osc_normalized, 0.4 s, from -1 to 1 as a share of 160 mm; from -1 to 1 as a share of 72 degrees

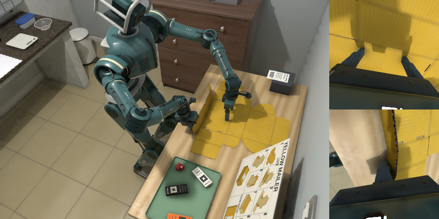R 414 -139 25, 30 8 -95, 95 2 30, 0. L 557 52 15, 2 1 -100, 3 -100 -1, 105. Base. Camera 727 -926 1153, -34 57 -75, 90 43 -8

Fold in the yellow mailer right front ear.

[0.262, 0.023, 0.027, 0.140, 0.111, 0.034, 1.00, 0.000, 0.000, 0.000, 0.000, 0.000, 0.000, -0.91, 0.000, 0.000, 0.000]
